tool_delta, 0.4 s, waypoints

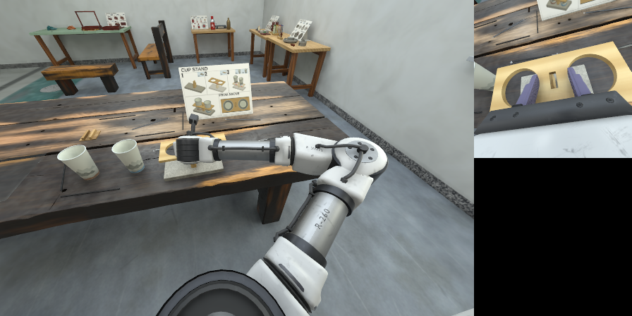R -162 409 507, -20 58 79, 97 0 24, 56. Base. Camera 563, 0 68 73, 100 0 0

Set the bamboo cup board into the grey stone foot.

R510482533499500501490 B500500500
